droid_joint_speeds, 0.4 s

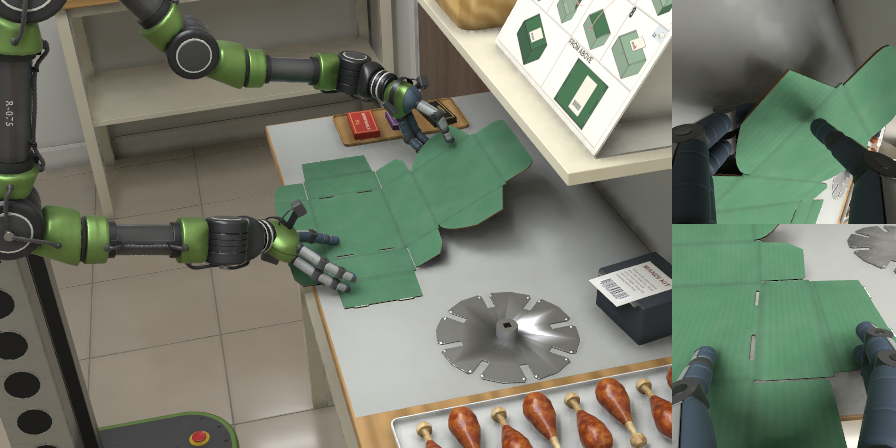R joints -8 -23 97 68 -33 28, 479 -132 19, 86 -5 -51, -2 -100 6, 126, tips 0 -75 145, 12 74 147, -12 74 146. L joints 7 26 50 91 -58 66, 741 132 79, 53 -46 -71, 33 -66 67, 50, tips 0 34 145, 12 -32 146, -12 -34 146. Torso joints 747. Base. Camera 289 -1529 996, 11 84 -54, 98 -18 -7

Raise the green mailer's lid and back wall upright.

[0.00, 0.00, 0.00, 0.00, 0.00, 0.00, 0.00, 0.000, 0.000, 0.000, 0.000, 0.000, 0.000, 0.000, 0.000, 0.000, 0.11, -0.19, 0.31, 0.08, -0.52, -0.43, 0.61, 0.000, 0.000, 0.000, 0.000, 0.000, 0.000, 0.000, 0.003, 0.000, 0.000, 0.000, 0.000, 0.000]
